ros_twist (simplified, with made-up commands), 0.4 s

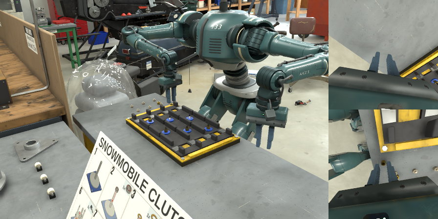R 272 -89 32, 0 0 -100, 99 10 0, 21. L 345 539 102, 1 0 -100, 51 -86 0, 21. Base. Camera 1019 1070 585, -48 -78 -40, -84 54 -5

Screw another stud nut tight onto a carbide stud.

right_twist: {linear: {x: 0.003, y: 0.002, z: -0.012}, angular: {x: 0.01, y: -0.01, z: -0.04}}
right_gripper: {position: 0.021}
left_twist: {linear: {x: 0.000, y: 0.000, z: 0.000}, angular: {x: 0.00, y: 0.00, z: 0.00}}
left_gripper: {position: 0.021}
cmd_vel: {linear: {x: 0.000, y: 0.000}, angular: {z: 0.000}}
